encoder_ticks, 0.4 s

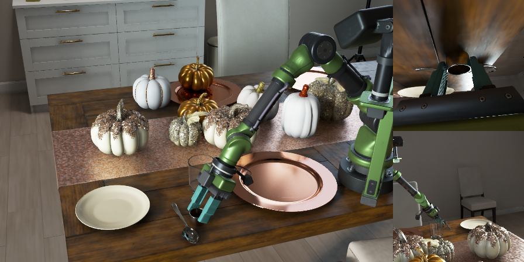R joints -38 41 11 99 -8 10 -10, 366 421 787, 28 44 -85, -84 54 0, 45. Camera -71 1332 1552, 39 -80 -46, -89 -45 2
1614,2519,2178,3177,1960,2162,1932,45

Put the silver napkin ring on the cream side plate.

1620,2505,2183,3172,1955,2185,1925,34
